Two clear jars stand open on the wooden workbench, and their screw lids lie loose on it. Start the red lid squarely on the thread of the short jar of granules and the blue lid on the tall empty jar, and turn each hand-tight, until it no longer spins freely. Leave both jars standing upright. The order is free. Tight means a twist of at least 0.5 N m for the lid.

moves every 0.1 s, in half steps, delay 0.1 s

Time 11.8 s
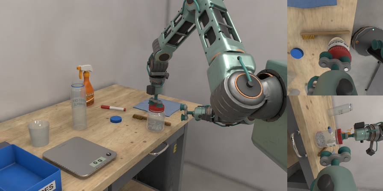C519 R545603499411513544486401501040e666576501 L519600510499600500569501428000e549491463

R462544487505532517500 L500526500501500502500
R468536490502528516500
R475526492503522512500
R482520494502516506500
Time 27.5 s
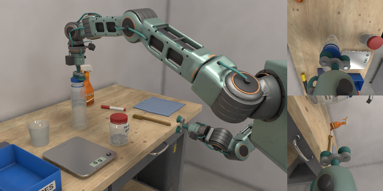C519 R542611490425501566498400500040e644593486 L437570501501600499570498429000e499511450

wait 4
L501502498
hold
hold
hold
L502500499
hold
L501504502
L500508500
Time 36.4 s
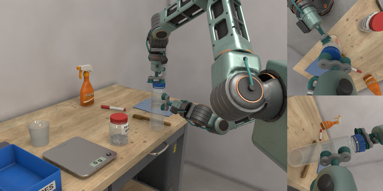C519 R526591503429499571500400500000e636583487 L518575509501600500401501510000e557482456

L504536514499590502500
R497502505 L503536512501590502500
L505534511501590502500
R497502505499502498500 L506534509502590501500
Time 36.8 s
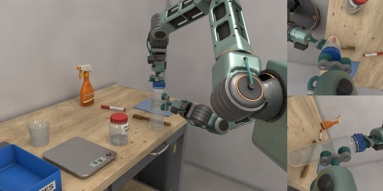C519 R526591503429499571501400500000e636583487 L519576511501600500425501567000e560486459

L508534506502590501500e526518514
L507534504502590501500e516508506
L507534504502586499500e514508505
R496502507 L505534503502572499500e512510507
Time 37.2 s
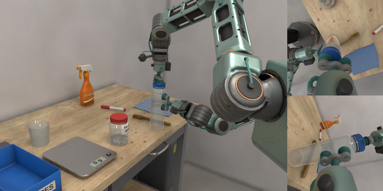C519 R526591503430499571501400500000e635583487 L521576512500600500488500599000e563487460

L504534501502558499500e507506504
R498502507 L504534501501552498500e507506504
L502534499501548498500e505506503
L502534499501548498500e501504502
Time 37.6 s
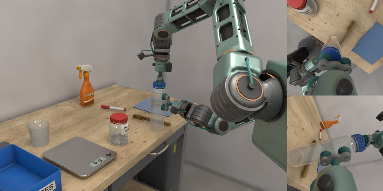C519 R527591503430499571501400500000e636583487 L522576512500600500524500597000e564487460

R498502509499502498500 L502534499501548498500e503504503
L501534498501550496500e499502504
R498502509499502498500 L501534498501548496500e499504504
L499534498501548496500
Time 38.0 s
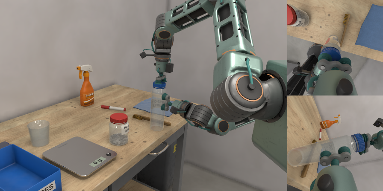C519 R527591503430499572501400500000e635583487 L523576511500600500555500583000e564486459

R501502510499502498500 L499534498501548496500
L499534498501538496500
R495504505500500500500 L495504505498494499500
hold
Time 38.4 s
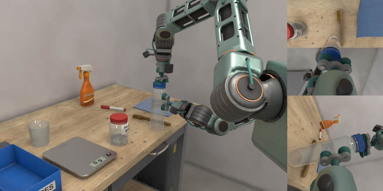C519 R526591503431499572501400499000e635583486 L524576511500600500576500564000e566486459

L493506506
hold
hold
L499512502
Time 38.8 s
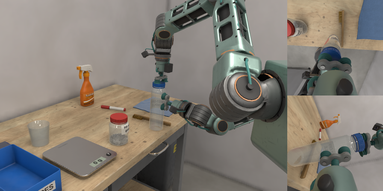C519 R526591504431499572502400500000e635583486 L523576511499600499571501571000e565486459

R499504502 L499520502
L499526502501504498500
R501504502501500496500 L499532502499506498500
L499534502499510496500
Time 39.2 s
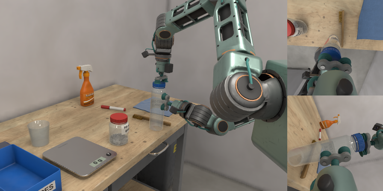C519 R526591504431498572502400500000e635583486 L523576511499600499571501570000e565486459

R501504504 L499536502499514496500
R503504503500502494500 L499536502499518496500
R503504505 L499536502499518496500
hold
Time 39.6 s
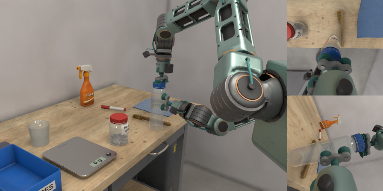C519 R526591503431498572502400499000e635583486 L524576511498600500576501565000e566487460

hold
R504504507498500494530 L495528503501494496500
L495522503500486494500
L495514503502488493500
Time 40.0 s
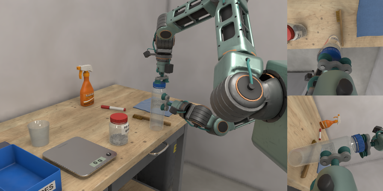C519 R527591504431499572501400500000e635583487 L524576511499600500575501566000e565486459

R503504503 L494506502
R507502494 L485492500503498495500
R516500483 L471476499
R531492469500498500500 L437466498503498497500
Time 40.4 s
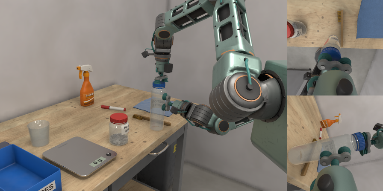C519 R528592504431500572499400500040e636583487 L523576512500600500573500569000e564486459

R542484456500496500500 L405468494505496495500
R546482453502496499500e506474515 L384480493507496494500
R541484458e496476507 L373490496505496497500
R529490470500500500500e489488499 L373494496503494497500
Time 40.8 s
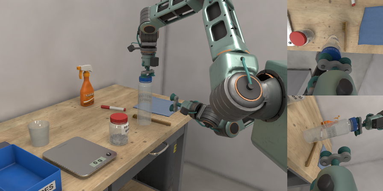C519 R536589495429500570499400500040e638578491 L505570511502600501571498570000e551485458

R520496480e490500494 L374494494503494497500
R510502489e494508493 L376494491504494499500
L378494491504496499500
R500500500 L380494492504496499500
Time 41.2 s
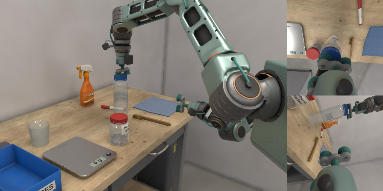C519 R540588491429501570499400500040e637578490 L476568509502600501568498573000e524492456

L382496492503496497500
L388500492503496497500
L399506493504496499500
L416514495504496499500
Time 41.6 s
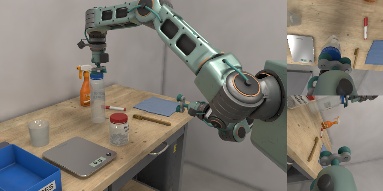C519 R540588491429500570499400500040e637578490 L451568507502600501566498575000e502506450

L433522497504496499500
L451530496
L468536498
L485532500
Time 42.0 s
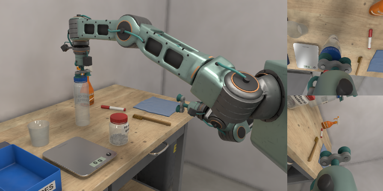C519 R540588491429500570499400500040e637578490 L438573506501600501564498577000e493519448

L496524501503500497500
L500512500
hold
R496502501
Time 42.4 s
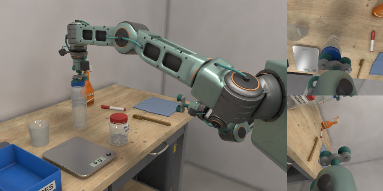C519 R541587491429500571499400499040e637578490 L437576506500600501564499577000e493521449

hold
hold
hold
R500500500
R499500498
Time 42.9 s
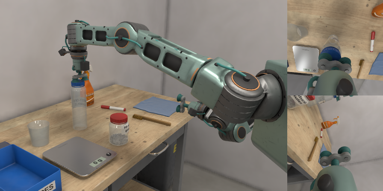C519 R541588491429500571499400499040e637578490 L437576506501600502564498577000e493521448

hold
R498500499
hold
hold
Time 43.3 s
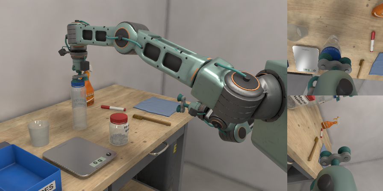C519 R541587490429500570499400500040e637577490 L437576506501600502564498577000e493521448

L498512501501500498530
hold
hold
hold
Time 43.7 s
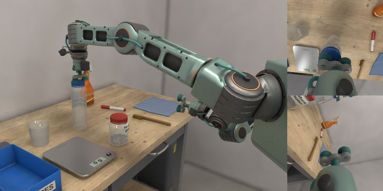C519 R541587490429500571499400500040e636577490 L437576506500600501564499577040e493521449

hold
L500510500
L500504500
L498482501
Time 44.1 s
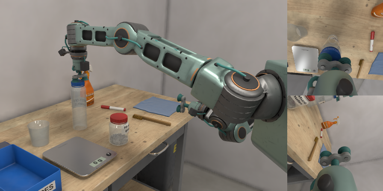C519 R541587490429500571499400500040e636577490 L437576506501600502564498577040e493521448

L501454496500498500500
L510424489
L522406482499500502500
L537424470
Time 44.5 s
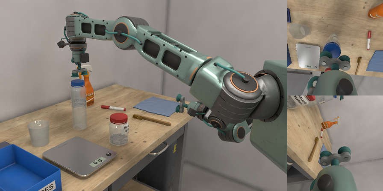C519 R540587490429500570499400500040e636577490 L438562504501600502563498577040e494513446

L544450462e545410484
L535472466e542428487
L523484475
L512494489
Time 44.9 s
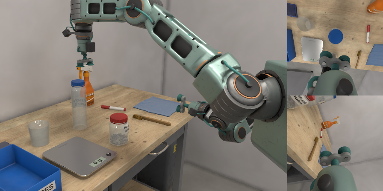C519 R541587490429500571499400499040e636577490 L446555498500600502564498577040e503498443

hold
hold
hold
hold
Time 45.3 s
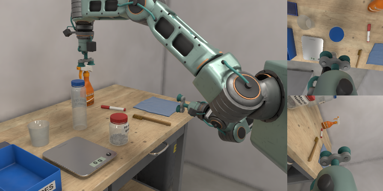C519 R541587490429500570499400500040e636577490 L446555498501600501564499577040e503497443

hold
hold
L501498502
hold
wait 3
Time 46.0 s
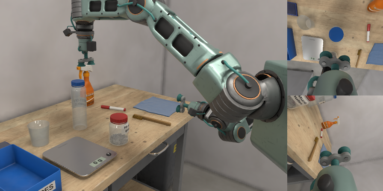C519 R541587490429500571499400500040e636577490 L446554498501600501564499577040e503498443

hold
hold
hold
hold
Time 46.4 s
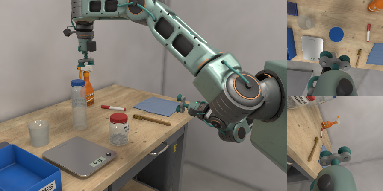C519 R541587490429500571499400500040e636577490 L446554498501600501564499577040e503498443

hold
